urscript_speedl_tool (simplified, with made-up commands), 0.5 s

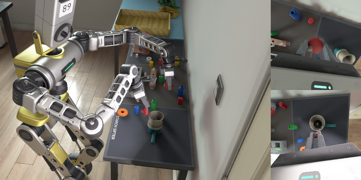R 93 840 968, 43 90 4, 10 0 -100, 12. L 225 861 1153, 18 98 -1, -7 0 -100, 51. Base. Camera 1022, 3 62 79, 100 -5 0

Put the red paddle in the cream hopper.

right: speedl(in_tool([0.024, 0.012, 0.002, -0.01, -0.01, 0.02]), a=5)
right: rq_move(254)
left: speedl(in_tool([0.003, 0.002, -0.028, 0.00, 0.00, 0.01]), a=5)
left: rq_move(160)
set_base([0.000, 0.000, 0.000])
